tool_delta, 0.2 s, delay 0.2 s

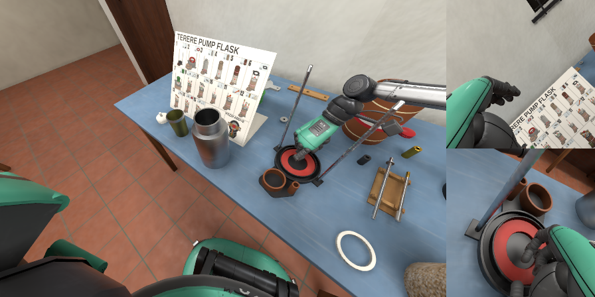R 243 431 269, 13 99 6, -90 14 -41, 15, tips 17 26 107, 17 67 108, 7 44 65, -10 42 58, -22 41 52. L -246 -21 349, 29 93 22, -75 36 -55, 96, tips 15 12 123, 21 -106 124, 4 -106 125, -13 -107 122, -28 -104 102. Base. Head 19 41. Camera 450, -6 81 58, 100 8 0

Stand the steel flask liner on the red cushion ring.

R500499491500500500502t500499499i500502500m500500509r500499507l500499506 L500500500 B500500500
